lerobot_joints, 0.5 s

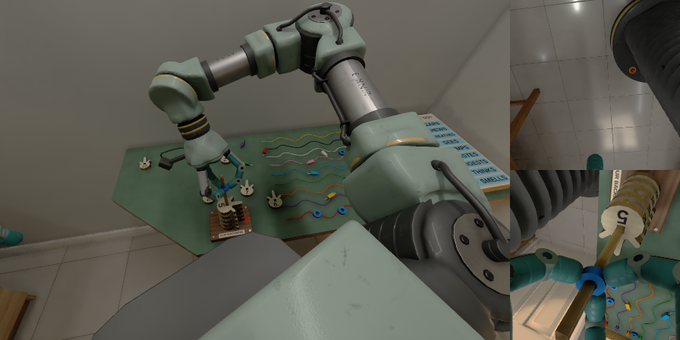R joints 104 31 -108 109 -92 107 -92, 356 -141 187, -45 -8 -89, 59 -77 -23, 18, tips 0 -19 132, 14 8 130, -14 8 132. L joints 125 54 -94 126 -101 120 -58, 348 241 339, 0 0 -100, 0 -100 0, 142, tips 0 82 147, 71 -41 147, -71 -41 147. Torso joints 327. Base. Head -34 50. Camera 88 -42 597, 53 -36 -77, -56 -83 0
{"right_j1.pos": 103.7, "right_j2.pos": 30.7, "right_j3.pos": -107.6, "right_j4.pos": 109.0, "right_j5.pos": -91.8, "right_j6.pos": 107.2, "right_j7.pos": -92.1, "right_grip.pos": 13, "right_thumb_x.pos": 0.0, "right_thumb_y.pos": -19.2, "right_thumb_z.pos": 131.8, "right_index_x.pos": 13.8, "right_index_y.pos": 7.8, "right_index_z.pos": 129.8, "right_middle_x.pos": -13.9, "right_middle_y.pos": 8.3, "right_middle_z.pos": 131.5, "left_j1.pos": 124.7, "left_j2.pos": 54.0, "left_j3.pos": -94.0, "left_j4.pos": 125.6, "left_j5.pos": -100.7, "left_j6.pos": 120.5, "left_j7.pos": -58.2, "left_grip.pos": 100, "left_thumb_x.pos": 0.0, "left_thumb_y.pos": 82.0, "left_thumb_z.pos": 146.6, "left_index_x.pos": 71.1, "left_index_y.pos": -41.0, "left_index_z.pos": 146.5, "left_middle_x.pos": -71.1, "left_middle_y.pos": -41.0, "left_middle_z.pos": 146.5, "t1.pos": 327.1, "forward.pos": 0.0, "left.pos": 0.0, "turn_left.pos": 0.0, "pan.pos": -34.3, "tilt.pos": 50.2}

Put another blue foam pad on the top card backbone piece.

{"right_j1.pos": 97.7, "right_j2.pos": 28.6, "right_j3.pos": -110.7, "right_j4.pos": 104.4, "right_j5.pos": -92.5, "right_j6.pos": 105.8, "right_j7.pos": -94.8, "right_grip.pos": 10, "right_thumb_x.pos": 0.0, "right_thumb_y.pos": -17.4, "right_thumb_z.pos": 131.1, "right_index_x.pos": 13.0, "right_index_y.pos": 7.7, "right_index_z.pos": 130.9, "right_middle_x.pos": -13.9, "right_middle_y.pos": 7.3, "right_middle_z.pos": 131.9, "left_j1.pos": 124.7, "left_j2.pos": 54.0, "left_j3.pos": -94.0, "left_j4.pos": 125.6, "left_j5.pos": -100.7, "left_j6.pos": 120.5, "left_j7.pos": -58.2, "left_grip.pos": 100, "left_thumb_x.pos": 0.0, "left_thumb_y.pos": 82.0, "left_thumb_z.pos": 146.6, "left_index_x.pos": 71.1, "left_index_y.pos": -41.0, "left_index_z.pos": 146.5, "left_middle_x.pos": -71.1, "left_middle_y.pos": -41.0, "left_middle_z.pos": 146.5, "t1.pos": 327.1, "forward.pos": 0.1, "left.pos": 0.1, "turn_left.pos": 0.0, "pan.pos": -34.3, "tilt.pos": 50.2}
